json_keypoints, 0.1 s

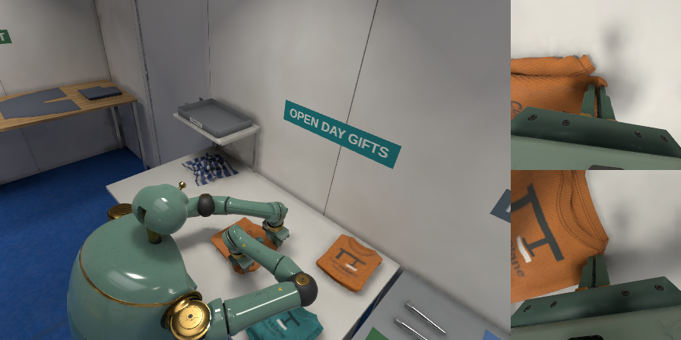R 453 -61 20, 23 -1 -97, -9 -100 -2, 3. L 644 -44 18, 18 0 -98, 8 -100 1, 7. Base. Camera -33 -622 997, 56 61 -56, 76 -64 5
{"right": {"points": [424.9, -60.5, 136.3, 453.9, -49.6, 19.8, 451.7, -72.6, 19.4]}, "left": {"points": [622.1, -44.8, 135.6, 644.9, -57.6, 17.8, 642.8, -31.0, 17.5]}, "base": [0.0, 0.0, 0.000]}

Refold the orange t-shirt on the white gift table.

{"right": {"points": [426.0, -60.2, 135.8, 454.4, -51.2, 19.1, 452.5, -71.1, 18.9]}, "left": {"points": [623.3, -44.4, 135.0, 645.6, -58.0, 17.1, 643.4, -30.7, 16.7]}, "base": [0.0, 0.2, 0.000]}
